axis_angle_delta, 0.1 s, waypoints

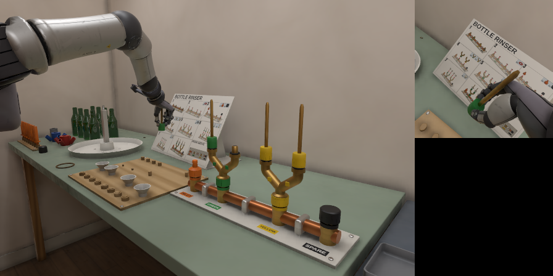R 626 127 155, 1 31 -95, 100 -1 0, 19, tips 13 23 104, 20 56 105, 5 55 105, -8 36 47. Base. Camera -16 -775 318, 69 70 -20, 71 -71 -1

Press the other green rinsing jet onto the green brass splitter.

position: 2.4 -7.8 3.8; rotation: -0.05 -0.05 -1.00 6.7; gripper: 0.5; thumb: 0.2 2.1 -0.7; index: -0.1 -1.0 -0.3; middle: 0.0 -1.1 -0.4; ring: 0.0 0.0 0.0
base: 0.0 0.1 0.0
